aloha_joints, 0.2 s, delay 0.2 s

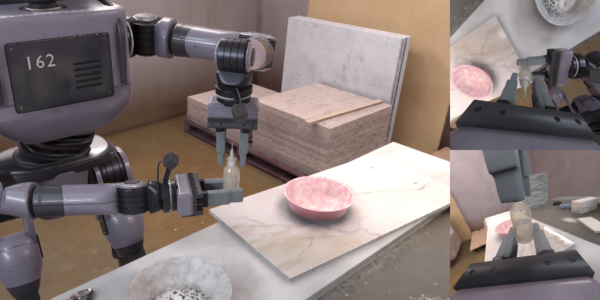R joints 35 -6 -57 68 -79 10 -76, 488 217 904, 43 90 0, 90 -43 1, 34. L joints 86 37 -75 89 -93 103 12, 487 208 980, -2 0 -100, -64 -77 1, 32. Torso joints 365. Camera 1188 -315 1404, -74 53 -42, 58 81 1
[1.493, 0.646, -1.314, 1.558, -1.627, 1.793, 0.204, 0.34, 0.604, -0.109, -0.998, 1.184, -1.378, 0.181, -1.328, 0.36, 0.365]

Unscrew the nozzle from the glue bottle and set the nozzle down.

[1.497, 0.648, -1.321, 1.559, -1.622, 1.786, -0.628, 0.34, 0.604, -0.109, -0.998, 1.185, -1.378, 0.181, -1.328, 0.29, 0.365]
